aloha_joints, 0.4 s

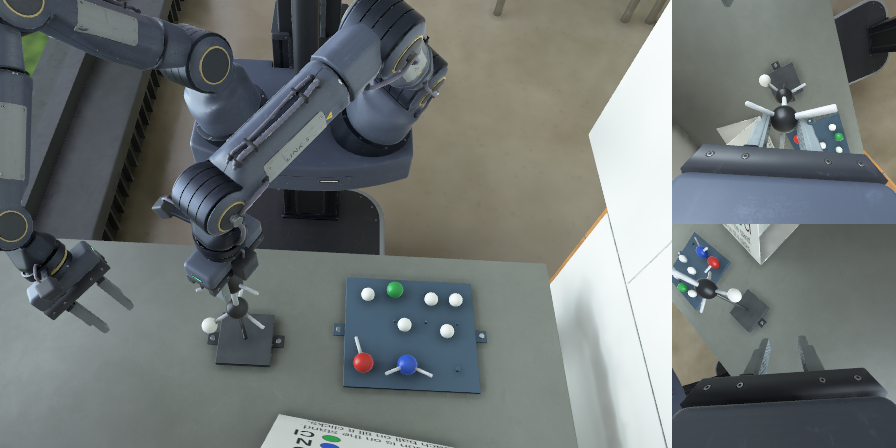R joints 35 34 22 88 3 52 116, 529 -276 164, 20 51 -84, 71 -66 -24, 40. L joints -38 51 -3 62 -14 79 100, 505 -75 254, 0 0 -100, -87 50 0, 36. Torso joints 494. Base. Camera 887 68 1043, -53 1 -85, -4 100 3
[-0.660, 0.894, -0.053, 1.090, -0.249, 1.375, 1.743, 0.33, 0.606, 0.591, 0.379, 1.541, 0.046, 0.908, 2.018, 0.37, 0.494, 0.000, 0.000, 0.000]

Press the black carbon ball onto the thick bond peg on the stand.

[-0.662, 0.898, -0.056, 1.113, -0.249, 1.341, 1.758, 0.00, 0.605, 0.590, 0.378, 1.542, 0.046, 0.908, 2.019, 0.37, 0.494, 0.000, 0.000, 0.000]
